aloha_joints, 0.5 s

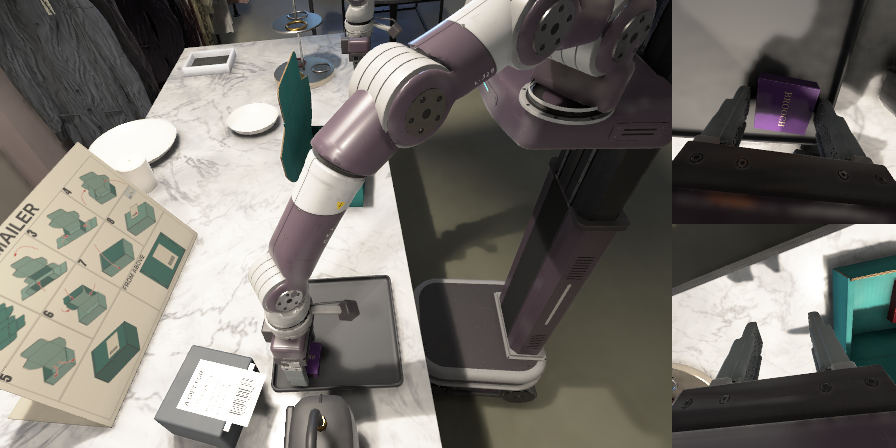R joints 6 25 36 102 -2 17 -4, 399 -228 159, 1 -1 -100, 2 100 -1, 51. L joints 35 72 21 51 0 36 -35, 465 476 21, 0 0 -100, -1 100 0, 69. Torso joints 936. Base. Camera 325 761 663, 13 -68 -73, -99 -10 -8
[0.617, 1.260, 0.359, 0.899, -0.004, 0.621, -0.605, 0.74, 0.113, 0.434, 0.626, 1.772, -0.027, 0.301, -0.066, 0.54, 0.936, 0.000, 0.000, 0.000]

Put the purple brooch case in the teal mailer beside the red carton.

[0.617, 1.262, 0.358, 0.896, -0.004, 0.624, -0.605, 0.70, 0.112, 0.435, 0.626, 1.772, -0.027, 0.301, -0.065, 0.54, 0.936, 0.000, 0.000, 0.000]
